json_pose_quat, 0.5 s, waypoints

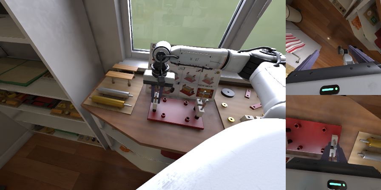R 443 -294 934, 0 0 -100, 67 75 0, 21. L 360 340 1063, 0 0 -100, 13 -99 0, 128. Head -30 45. Camera 140 -41 1362, 61 -35 -71, -50 -87 0
{"right": {"position": [0.443, -0.294, 0.934], "rotation": [0.001, 0.357, 0.934, 0.001], "gripper": 0.021}, "left": {"position": [0.360, 0.340, 1.063], "rotation": [0.000, 0.998, 0.065, 0.000], "gripper": 0.128}, "head": [-0.522, 0.785]}

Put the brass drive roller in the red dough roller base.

{"right": {"rotation": [0.002, 0.357, 0.934, 0.001], "gripper": 0.056}, "head": [-0.520, 0.785]}
